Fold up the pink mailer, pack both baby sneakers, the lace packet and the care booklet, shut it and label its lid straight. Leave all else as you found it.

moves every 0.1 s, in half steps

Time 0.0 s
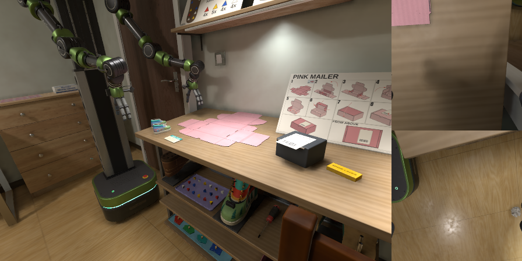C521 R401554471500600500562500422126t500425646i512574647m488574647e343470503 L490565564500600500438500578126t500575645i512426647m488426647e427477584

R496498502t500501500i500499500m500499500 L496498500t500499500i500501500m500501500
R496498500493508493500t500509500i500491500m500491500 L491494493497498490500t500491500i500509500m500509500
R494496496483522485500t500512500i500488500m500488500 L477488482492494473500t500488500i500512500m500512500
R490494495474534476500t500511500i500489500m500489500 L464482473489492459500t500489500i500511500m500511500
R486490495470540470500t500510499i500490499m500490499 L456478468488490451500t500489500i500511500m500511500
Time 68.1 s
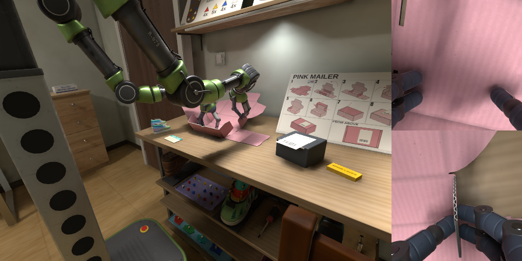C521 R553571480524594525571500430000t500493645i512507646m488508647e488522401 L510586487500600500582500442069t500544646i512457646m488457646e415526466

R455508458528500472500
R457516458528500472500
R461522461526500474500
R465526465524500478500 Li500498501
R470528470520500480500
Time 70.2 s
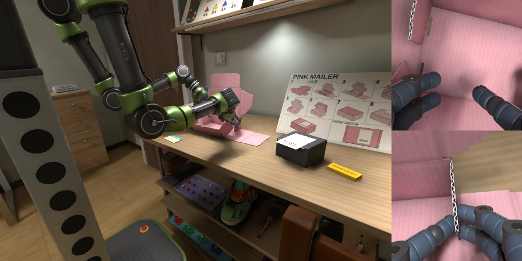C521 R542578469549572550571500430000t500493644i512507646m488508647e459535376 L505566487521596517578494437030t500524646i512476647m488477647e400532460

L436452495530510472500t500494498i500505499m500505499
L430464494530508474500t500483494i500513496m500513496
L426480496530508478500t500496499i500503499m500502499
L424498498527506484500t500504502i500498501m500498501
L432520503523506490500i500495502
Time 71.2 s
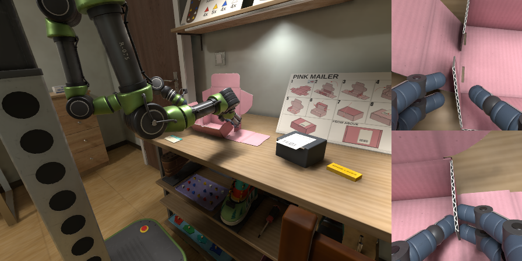C521 R542578469549572550571500430000t500493644i512507646m488508646e459535376 L486569491543578544571501429023t500521645i512480646m488481646e369535449

L517532517
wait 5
Rt500512494m500487493 L498500498
hold
hold
hold
Lt500495500i500505500m500505500
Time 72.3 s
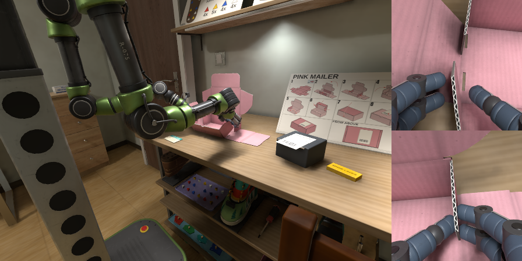C521 R542578469549572550571500430000t500493644i512507646m488507646e459535376 L488573493544578545571501430023t500521645i512480646m488481646e371536449

Ri500491497m500487494
hold
Lt500495500i500505500m500505500
Lt500495500i500505500m500505500
Li500505500m500505500
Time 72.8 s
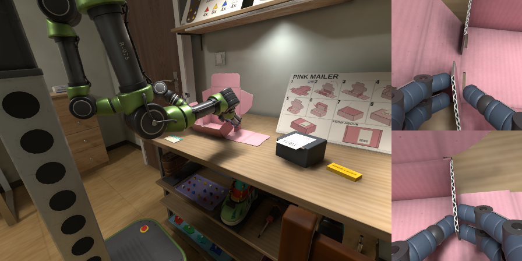C521 R542578469549572550571500430000t500493644i512508646m488508646e459535376 L488573493544578545571501430011t500515645i512486647m488486647e371536449

Lt500495500i500505500m500505500
Lt500495500i500505500m500505500
Lt500495500i500505500m500505500
Lt500499500i500501500m500501500
Lt500495497i500505497m500503498
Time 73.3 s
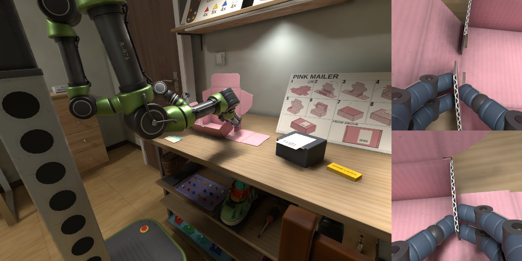C521 R542578469549572550571500430000t500493644i512508646m488508646e459535376 L488573493544578545571501430001t500510646i512490648m488494647e371536449

Lt500490494i500509495m500506496
Lt500487493i500512495m500508496
Rt500511495 Li500511495
L500498500498502502500
L504498500493502507500
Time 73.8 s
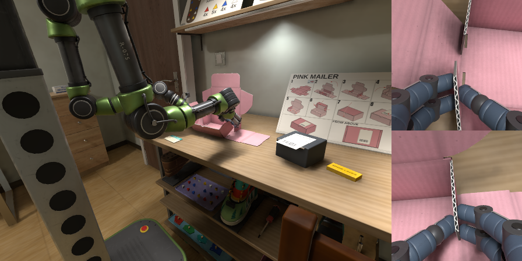C521 R542578469549572550571500430000t500493644i512508646m488508646e459535376 L488573493544578545571501430000t500509644i512491646m488495645e371536449

R498508500 L510498503487502513500
L515498507483500517500
L521500512478500518500
L527504516476500522500
L529508518474500524500
